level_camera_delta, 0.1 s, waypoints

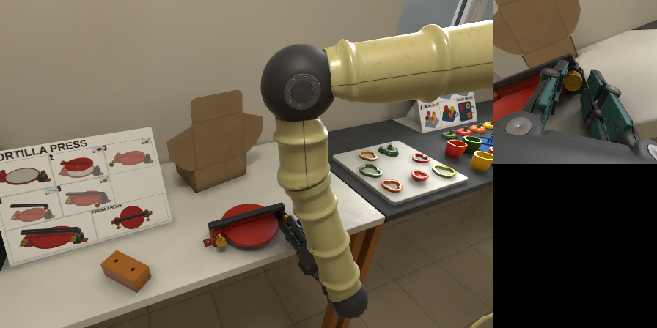R 136 580 583, -38 0 92, 74 60 31, 30. Base. Camera 621, 0 53 85, 100 0 0

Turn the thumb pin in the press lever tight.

R500500499519501451500 B500500500
